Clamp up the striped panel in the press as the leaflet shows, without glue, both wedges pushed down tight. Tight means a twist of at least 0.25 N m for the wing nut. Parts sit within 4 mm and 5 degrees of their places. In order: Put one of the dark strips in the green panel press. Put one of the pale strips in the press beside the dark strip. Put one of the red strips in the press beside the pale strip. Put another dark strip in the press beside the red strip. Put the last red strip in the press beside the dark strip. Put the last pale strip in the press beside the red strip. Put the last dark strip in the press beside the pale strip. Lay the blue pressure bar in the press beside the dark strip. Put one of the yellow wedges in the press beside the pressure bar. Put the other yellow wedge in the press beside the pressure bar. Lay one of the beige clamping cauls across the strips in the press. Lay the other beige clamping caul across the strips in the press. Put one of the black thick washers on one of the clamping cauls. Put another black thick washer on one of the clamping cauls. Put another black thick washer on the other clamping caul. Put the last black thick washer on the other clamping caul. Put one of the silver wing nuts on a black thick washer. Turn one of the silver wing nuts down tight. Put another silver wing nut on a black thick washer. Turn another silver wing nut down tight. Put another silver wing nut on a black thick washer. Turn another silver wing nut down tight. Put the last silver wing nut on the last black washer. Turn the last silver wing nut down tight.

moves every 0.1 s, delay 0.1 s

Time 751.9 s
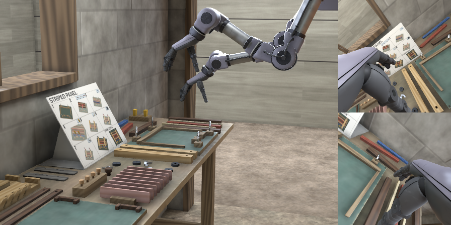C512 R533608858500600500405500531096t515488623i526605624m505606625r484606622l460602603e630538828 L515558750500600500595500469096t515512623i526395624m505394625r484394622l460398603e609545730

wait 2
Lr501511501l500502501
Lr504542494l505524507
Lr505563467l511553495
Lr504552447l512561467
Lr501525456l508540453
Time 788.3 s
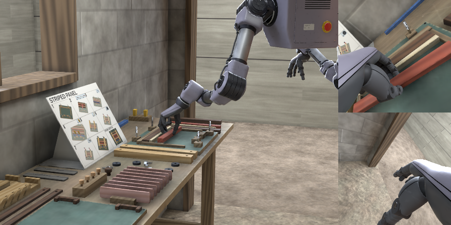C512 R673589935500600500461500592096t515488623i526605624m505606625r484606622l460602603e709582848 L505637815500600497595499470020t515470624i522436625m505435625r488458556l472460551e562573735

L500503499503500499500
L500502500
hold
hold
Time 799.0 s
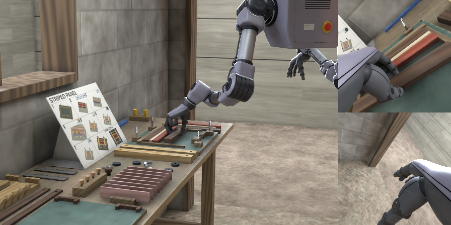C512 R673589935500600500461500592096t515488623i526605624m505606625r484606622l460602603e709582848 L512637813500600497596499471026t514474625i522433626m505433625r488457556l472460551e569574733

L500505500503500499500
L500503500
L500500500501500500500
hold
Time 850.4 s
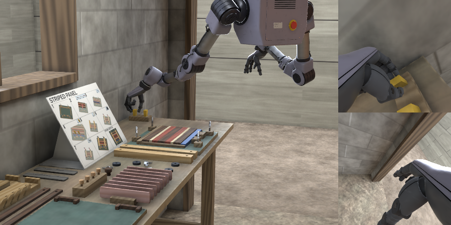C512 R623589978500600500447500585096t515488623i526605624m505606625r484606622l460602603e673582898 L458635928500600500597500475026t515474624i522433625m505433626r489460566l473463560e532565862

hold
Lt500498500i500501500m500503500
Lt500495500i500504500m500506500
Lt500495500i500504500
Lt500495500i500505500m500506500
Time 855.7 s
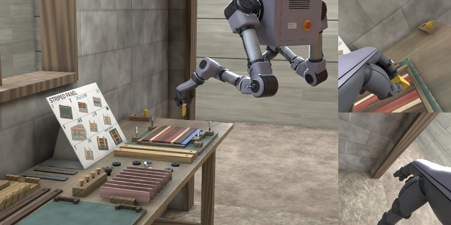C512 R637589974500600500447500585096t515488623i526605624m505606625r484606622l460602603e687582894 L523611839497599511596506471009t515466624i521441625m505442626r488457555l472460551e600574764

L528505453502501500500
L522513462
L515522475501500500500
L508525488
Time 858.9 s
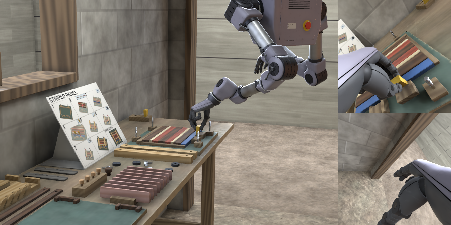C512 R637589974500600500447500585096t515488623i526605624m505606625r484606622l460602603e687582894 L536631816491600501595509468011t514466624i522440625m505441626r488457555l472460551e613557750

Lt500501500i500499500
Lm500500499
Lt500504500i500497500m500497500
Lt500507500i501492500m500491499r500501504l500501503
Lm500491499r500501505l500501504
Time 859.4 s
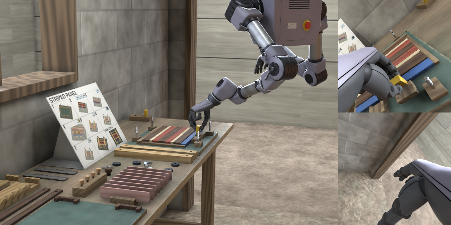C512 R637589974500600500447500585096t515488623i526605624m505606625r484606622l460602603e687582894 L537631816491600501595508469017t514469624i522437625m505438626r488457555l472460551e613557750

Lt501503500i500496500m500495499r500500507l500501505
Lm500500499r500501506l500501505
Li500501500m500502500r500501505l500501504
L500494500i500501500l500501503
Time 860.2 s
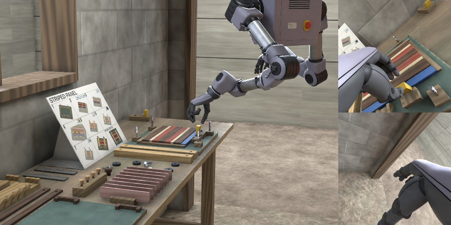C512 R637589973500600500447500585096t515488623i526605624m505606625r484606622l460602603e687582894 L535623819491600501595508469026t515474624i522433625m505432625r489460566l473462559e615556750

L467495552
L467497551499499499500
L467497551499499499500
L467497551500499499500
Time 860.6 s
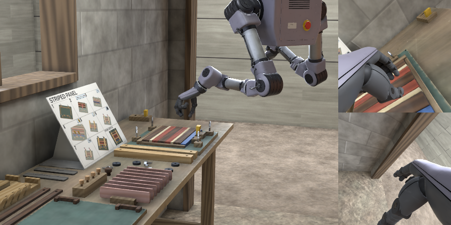C512 R637589974500600500447500585096t515488623i526605624m505606625r484606622l460602603e687582894 L521621841493600501595507470026t515474624i522433625m505432625r489460566l473462560e604576770

L466497551500499499500
L466497550500499499500
L466498551500499499500
L467500550500499499500
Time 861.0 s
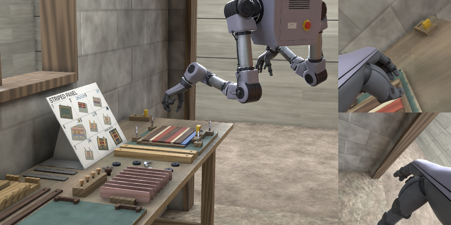C512 R637589974500600500447500585096t515488623i526605624m505606625r484606622l460602603e687582894 L506620863495600500596505472026t515474624i522433625m505432625r489460566l473462560e587587793

L467500550500500499500
L467501550500500499500
L467502550500499499500
L467502551
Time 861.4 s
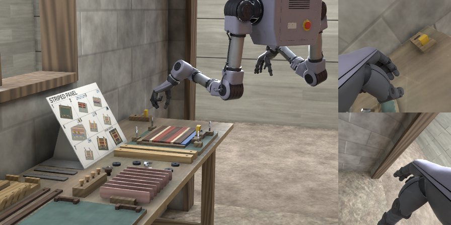C512 R637589974500600500447500585096t515488623i526605624m505606625r484606622l460602603e687582894 L492621885498600500596502472026t515474624i522433625m505432625r489460566l473462560e571588815

L467502550501499499500
L469502548
L472502542
L477502536500499500500
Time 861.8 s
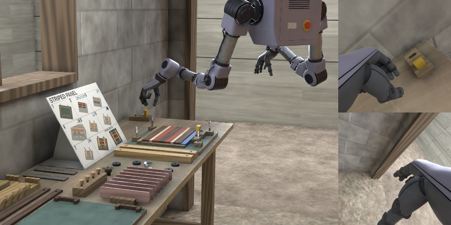C512 R637589974500600500447500585096t515488623i526605624m505606625r484606622l460602603e687582894 L478621907500600500596500473026t515474624i522433625m505432625r489460566l473462560e556580837

L482502529
L488501520501500500500
L495502509
hold
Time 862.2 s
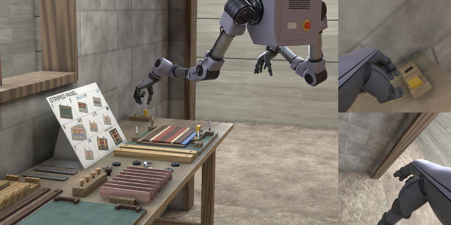C512 R637589974500600500447500585096t515488623i526605624m505606625r484606622l460602603e687582894 L470622918500600500597500474026t515474624i522433625m505432625r489460566l473462560e548571850

L501501499
hold
L501503502
L503510509
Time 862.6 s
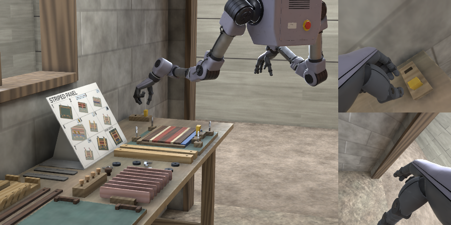C512 R637589974500600500447500585096t515488623i526605624m505606625r484606622l460602603e687582894 L470622918500600500597500474026t515474624i522433625m505432625r489460566l473462560e548571850

L505516514
L505521515
L503523511
L502519505
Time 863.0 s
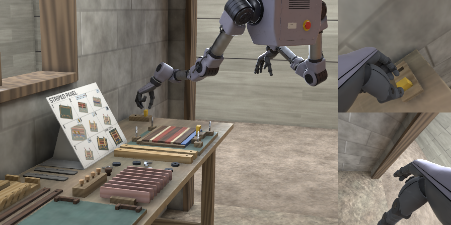C512 R637589974500600500447500585096t515488623i526605624m505606625r484606622l460602603e687582894 L472630924500600500597500474026t515474624i522433625m505432625r489460566l473462560e547567855

L501513501
L500507500
hold
hold
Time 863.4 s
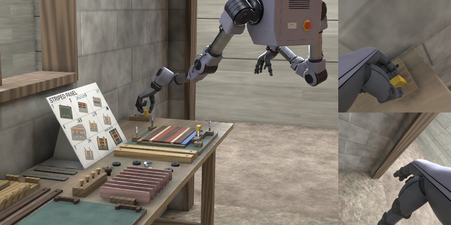C512 R637589974500600500447500585096t515488623i526605624m505606625r484606622l460602603e687582894 L473635925500600500597500474026t515474624i522433625m505432625r489460566l473462560e546565857

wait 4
L499500500
hold
hold
hold
Lt500497500i500503500m500502500
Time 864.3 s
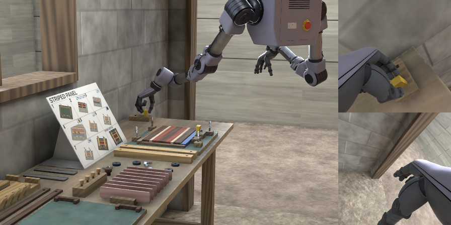C512 R637589974500600500447500585096t515488623i526605624m505606625r484606622l460602603e687582894 L472635925500600500597500474026t515474624i522433625m505432625r489460566l473462560e546565857

Lt500495500i500505500m500505500
Lt500495500
Lt500495500i500505500m500505500
Lt500496500i500505500m500505500
Lt500496500i500505500m500505500
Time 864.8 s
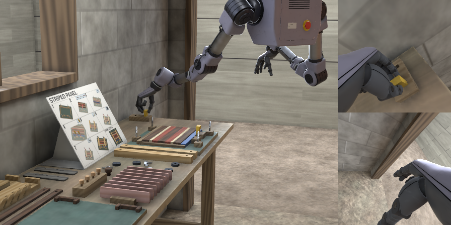C512 R637589974500600500447500585096t515488623i526605624m505606625r484606622l460602603e687582894 L472635925500600500597500474016t515469624i522438625m505437625r489460566l473462560e546565857

Lt499500500i500501500m500505500
Lt501489496i500505498m500504498r500500499l500500499
Lt503475490i499511495m500509494r500500497l500500497
Lt505463482i499517492m500515491
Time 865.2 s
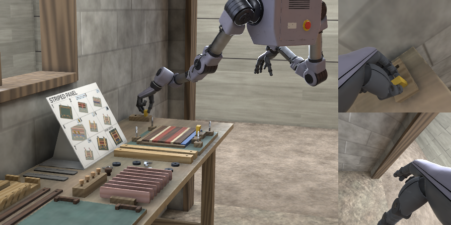C512 R637589974500600500447500585096t515488623i526605624m505606625r484606622l460602603e687582894 L472635925500600500597500474012t515468625i522440625m505441626r489460566l473462560e546565857

L500495500i499518492r500500497
L500481500t504467484r500500497l500500498
L501466500l500500498
L501455499r500500497l500500498
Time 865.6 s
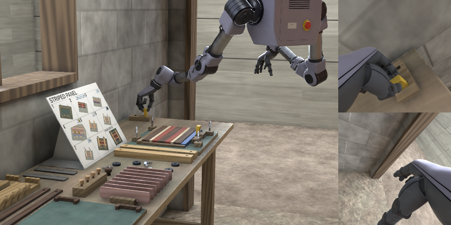C512 R637589974500600500447500585096t515488623i526605624m505606625r484606622l460602603e687582894 L472631924500600500597500474009t515465624i522441625m505441624r489460562l473462557e547566856

L505454491500502500500r500499497l500500498
L515469474501505500500
L525484458502508500500r500499498l500499498
L529493451502510500500
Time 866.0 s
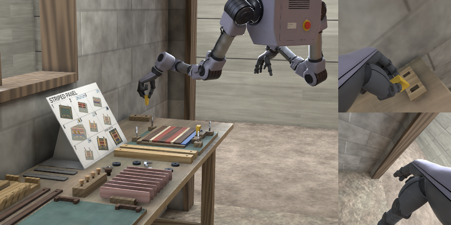C512 R636589974500600500447500585096t515488623i526605624m505606625r484606622l460602603e687582894 L475613920499600502596501471009t515465624i522441625m505441624r488459558l473462554e552573849

L530496449502510500500r500499498l500499498
L529498449502510500500
L530499448502511500500
L530500449502511499500r500499499l500499499
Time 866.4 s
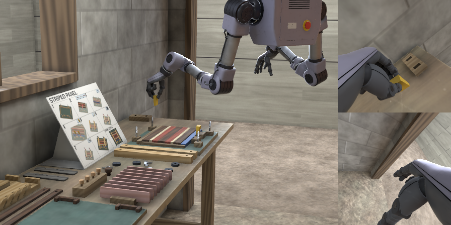C512 R637589974500600500447500585096t515488623i526605624m505606625r484606622l460602603e687582894 L488611898499600506590503457009t515465624i522441625m505441624r488458556l473461552e563585826

L530500449502510499500
L529501449502510499500
L529503450502510499500
L529504449502510499500
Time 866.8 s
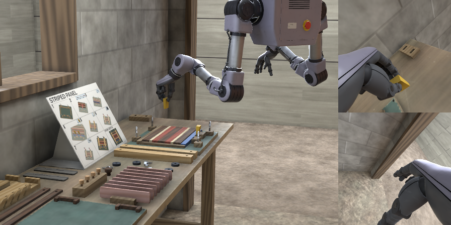C512 R637589974500600500447500585096t515488623i526605624m505606625r484606622l460602603e687582894 L501611876500600509583505444009t515465624i522441625m505441624r488457556l472460551e570588797

L528504450502510499500
L527503452503510499500
L524503457503509499500
L521503465502507499500
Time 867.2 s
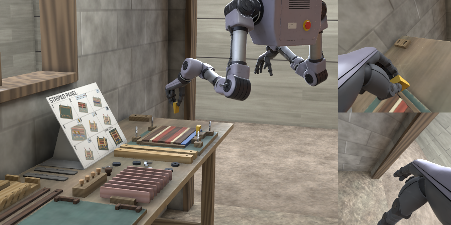C512 R637589974500600500447500585096t515488623i526605624m505606625r484606622l460602603e687582894 L513612855502599512573507432009t515465624i522441625m505441624r488457555l472460551e571576762

L516502475501505499500
L508501488501503499500
hold
hold
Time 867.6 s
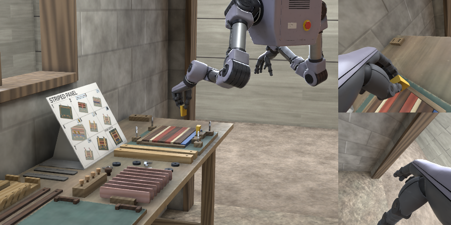C512 R637589974500600500447500585096t515488623i526605624m505606625r484606622l460602603e687582894 L520613844504599514568508427009t515465624i522441625m505441624r488457555l472460551e567562744

hold
B500500502
B501499511
B501498525
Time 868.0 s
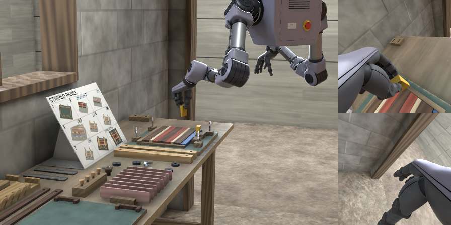C512 R636589974500600500447500585096t515488623i526605624m505606625r484606622l460602603e687582894 L520613843504599514568508427009t515465624i522441625m505441624r488457555l472460551e566561743

B502497539
B502495551
B503494561
B503494567
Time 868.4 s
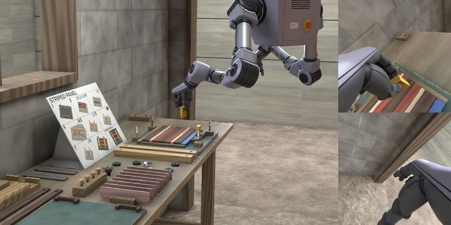C512 R621589975500600500438500578096t515488623i526605624m505606625r484606622l460602603e680582902 L520613833503599515575508435009t515465624i522441625m505441624r488457555l472460551e576561738

B503494571
B503494572
Lt506467484 B503494569
B503494564
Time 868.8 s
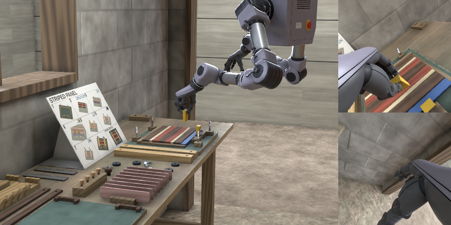C512 R591589973500600500423500563096t515488623i526605624m505606625r484606622l460602603e664582913 L522613812499599515587508452009t515465624i522441625m505441624r488457555l472460551e598561732

B503495554
B502496543
B501498530
B500499516
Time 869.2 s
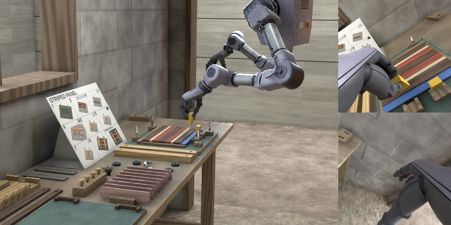C512 R568589967500600500413500549096t515488623i526605624m505606625r484606622l460602603e650582920 L527613797497599515594508468009t515465624i522441625m505441624r488457555l472460551e616561730

hold
hold
hold
hold
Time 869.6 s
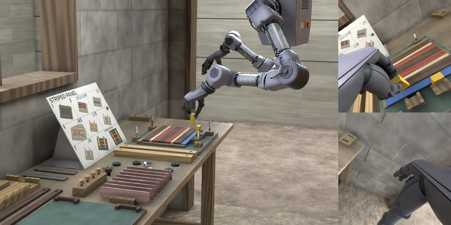C512 R565589965500600500412500547096t515488623i526605624m505606625r484606622l460602603e648582921 L529613794496599514595508470009t515465624i522441625m505441624r488457555l472460551e619561730

hold
L500512500
L500523500
L501525500
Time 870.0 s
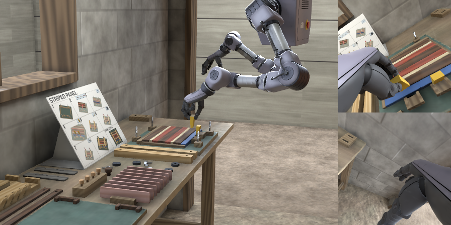C512 R565589965500600500412500547096t515488623i526605624m505606625r484606622l460602603e648582921 L529616794497599514595508470009t515465624i522441625m505441624r488457555l472460551e620562732

L500520500
L500512499499500500500
hold
L500500500
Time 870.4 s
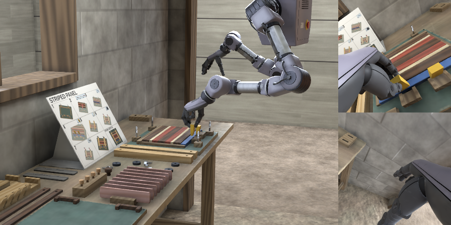C512 R565589965500600500412500547096t515488623i526605624m505606625r484606622l460602603e648582921 L529624794497599514595508470009t515465624i522441625m505441624r488457555l472460551e623567738

hold
hold
L500502500500500501500
L501504500
L502506500501500501500
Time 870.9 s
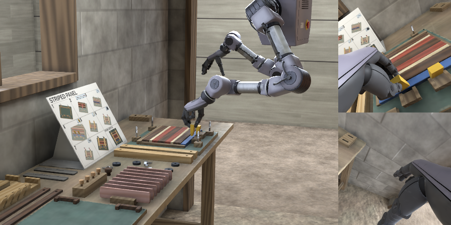C512 R565589965500600500412500547096t515488623i526605624m505606625r484606622l460602603e648582921 L529624794496599514595508470009t515465624i522441625m505441624r488457555l472460551e623567739

L501506500501500502500
L501505499500499502500
L501504500497499502500
L501503501494500502500
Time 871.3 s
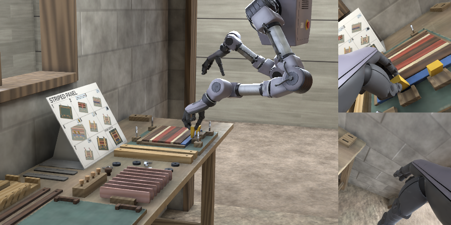C512 R565589965500600500412500547096t515488623i526605624m505606625r484606622l460602603e648582921 L529626794493599514595511471009t515465624i522441625m505441624r488457555l472460551e626567741

L502502503493500502500
L503502504493500502500
L503503503495500501500
L501504501
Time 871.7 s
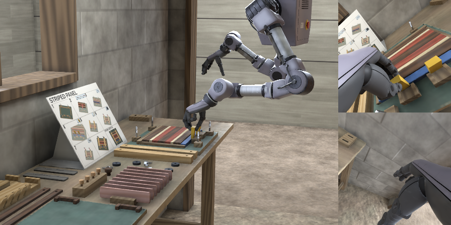C512 R565589965500600500412500547096t515488623i526605624m505606625r484606622l460602603e648582921 L530627795490599505595511470009t515465624i522441625m505441624r488457555l472460551e630571750

L499505499
L500506500
L500506501
L500506500
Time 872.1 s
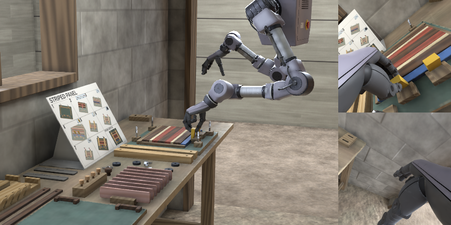C512 R565589965500600500412500547096t515488623i526605624m505606625r484606622l460602603e648582921 L530629795490599503595510470009t515465624i522441625m505441624r488457555l472460551e631572753

hold
hold
hold
Lt503481493i499510496m500509496
Lt500498500i500501500m500501500
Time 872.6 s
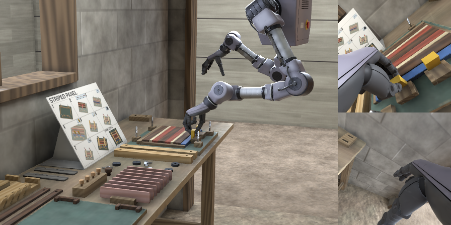C512 R565589965500600500412500547096t515488623i526605624m505606625r484606622l460602603e648582921 L530631795490599503595510470009t515465624i522441625m505441625r488457555l472460551e631573753

Lt500501500i500499500m500499500
hold
Lt500500499i500499499m500500499
Lt500501500i500499500m500499500
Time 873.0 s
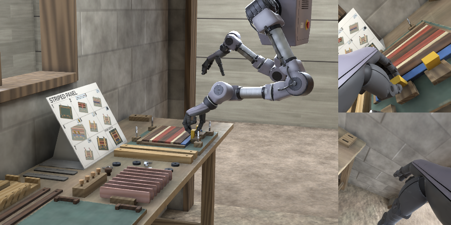C512 R565589965500600500412500547096t515488623i526605624m505606625r484606622l460602603e648582921 L530631795490599503595510470013t515467624i522439625m505438625r488457555l472460551e631573753

Lt500504500i500496500m500496500
Lt500509500i501491500m500491500r500502504l500501504
Lt500511500i501489500m500488500r500501505
Lt500511500i501489500m500490500r500500507l500501504
Li501494500r500501506l500501504
